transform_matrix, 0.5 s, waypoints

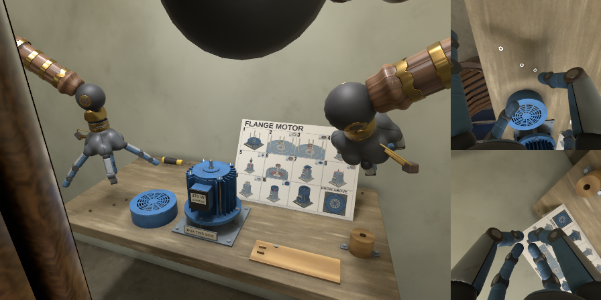R 579 -411 289, 78 -26 -57, 12 95 -27, 19, tips 0 -19 179, 19 0 178, 0 19 178, -20 0 178. L 492 362 121, 8 -1 -100, 72 69 5, 59, tips 0 46 178, 146 0 157, 0 -33 164, -146 0 157. Base. Camera -138 -316 569, 85 35 -39, 37 -93 -2
right matrix: -0.617 0.121 0.778 0.579 -0.144 0.954 -0.262 -0.411 -0.774 -0.274 -0.571 0.289; gripper: 0.019; thumb: 0.000 -0.019 0.179; index: 0.019 0.000 0.178; middle: 0.000 0.019 0.178; ring: -0.020 0.000 0.178
left matrix: -0.691 0.718 0.084 0.492 0.719 0.694 -0.012 0.362 -0.067 0.052 -0.996 0.121; gripper: 0.059; thumb: 0.000 0.046 0.178; index: 0.146 0.000 0.157; middle: 0.000 -0.033 0.164; ring: -0.146 0.000 0.157
base: 0.000 0.000 0.000

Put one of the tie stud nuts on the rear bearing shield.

right matrix: -0.617 0.121 0.777 0.580 -0.143 0.954 -0.263 -0.411 -0.774 -0.274 -0.571 0.289
left matrix: -0.645 0.764 0.005 0.489 0.764 0.645 0.000 0.386 -0.003 0.004 -1.000 0.050; gripper: 0.027; thumb: 0.000 0.026 0.163; index: 0.145 0.000 0.158; middle: 0.000 -0.020 0.163; ring: -0.146 0.000 0.158
